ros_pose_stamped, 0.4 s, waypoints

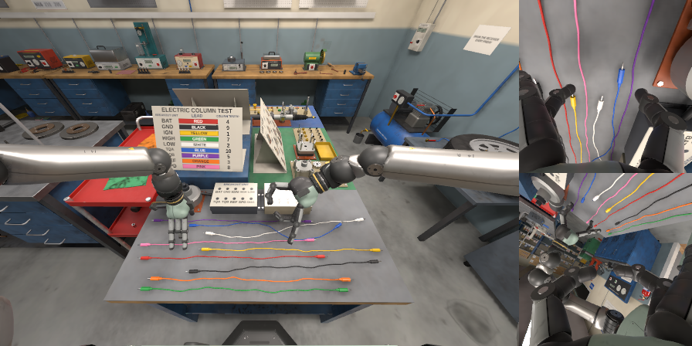R 440 -36 240, -17 82 -55, -71 -49 -51, 22, tips 0 -21 129, 23 102 129, 0 19 131, -23 102 129. L 489 283 68, -6 -2 -100, 100 0 -6, 87, tips 0 53 145, 23 -101 131, 0 -52 147, -23 -101 131. Base. Head 0 44. Camera 138 0 689, 72 0 -70, 0 -100 0
right_pose: {position: {x: 0.4401, y: -0.0362, z: 0.2403}, orientation: {x: -0.826, y: 0.306, z: 0.252, w: 0.400}}
right_gripper: {position: 0.0221}
right_thumb: {thumb_x: 0.0000, thumb_y: -0.0207, thumb_z: 0.1292}
right_index: {index_x: 0.0230, index_y: 0.1023, index_z: 0.1288}
right_middle: {middle_x: 0.0000, middle_y: 0.0191, middle_z: 0.1306}
right_ring: {ring_x: -0.0230, ring_y: 0.1023, ring_z: 0.1288}
left_pose: {position: {x: 0.4894, y: 0.2835, z: 0.0678}, orientation: {x: -0.705, y: -0.708, z: 0.027, w: 0.016}}
left_gripper: {position: 0.0871}
left_thumb: {thumb_x: 0.0000, thumb_y: 0.0532, thumb_z: 0.1449}
left_index: {index_x: 0.0230, index_y: -0.1006, index_z: 0.1310}
left_middle: {middle_x: 0.0000, middle_y: -0.0516, middle_z: 0.1465}
left_ring: {ring_x: -0.0230, ring_y: -0.1006, ring_z: 0.1310}
base: {forward: 0.0000, left: 0.0000, turn_left: 0.000}
head: {pan: -0.001, tilt: 0.768}

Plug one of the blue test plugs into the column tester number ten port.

right_pose: {position: {x: 0.4402, y: -0.0364, z: 0.2401}, orientation: {x: -0.826, y: 0.306, z: 0.252, w: 0.400}}
right_thumb: {thumb_x: 0.0000, thumb_y: -0.0205, thumb_z: 0.1291}
right_index: {index_x: 0.0230, index_y: 0.1024, index_z: 0.1288}
right_middle: {middle_x: 0.0000, middle_y: 0.0197, middle_z: 0.1306}
right_ring: {ring_x: -0.0230, ring_y: 0.1024, ring_z: 0.1288}
left_pose: {position: {x: 0.4850, y: 0.2850, z: 0.0597}, orientation: {x: -0.705, y: -0.708, z: 0.027, w: 0.017}}
left_gripper: {position: 0.0874}
left_thumb: {thumb_x: 0.0000, thumb_y: 0.0526, thumb_z: 0.1450}
left_index: {index_x: 0.0230, index_y: -0.1025, index_z: 0.1292}
left_middle: {middle_x: 0.0000, middle_y: -0.0520, middle_z: 0.1465}
left_ring: {ring_x: -0.0230, ring_y: -0.1025, ring_z: 0.1292}
base: {forward: 0.0000, left: 0.0001, turn_left: 0.000}
head: {pan: -0.003, tilt: 0.769}
